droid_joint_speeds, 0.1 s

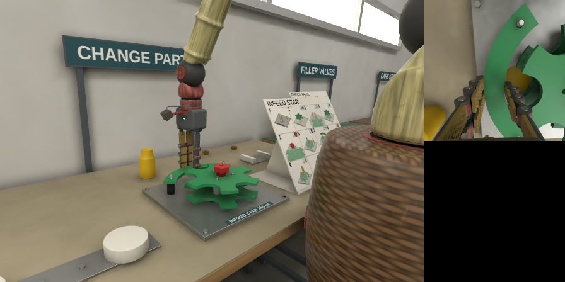R joints 13 23 40 89 0 27 102, 552 -122 880, -1 0 -100, -91 42 1, 32. Torso joints 310. Base. Camera 182 525 1140, 41 -88 -23, -90 -43 2

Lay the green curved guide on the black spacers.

[0.00, 0.02, -0.01, -0.01, 0.00, 0.03, 0.00, 0.65, 0.000, 0.000, 0.000, 0.00]
